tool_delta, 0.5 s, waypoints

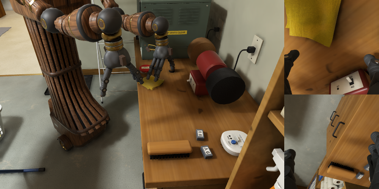R -82 429 646, 8 100 -4, 83 -5 56, 126, tips 0 -76 145, 23 74 146, 0 73 147, -23 75 147. L 108 536 920, 12 99 -10, 66 -1 75, 117, tips 0 69 146, 23 -102 129, 0 -66 147, -23 -101 130. Camera 600, -1 59 81, 100 1 0

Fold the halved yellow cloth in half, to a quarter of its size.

R500500500t500500500i500500500m500500500r500499499 L501489500500500500465t500485499i500500500m500522499r500499499
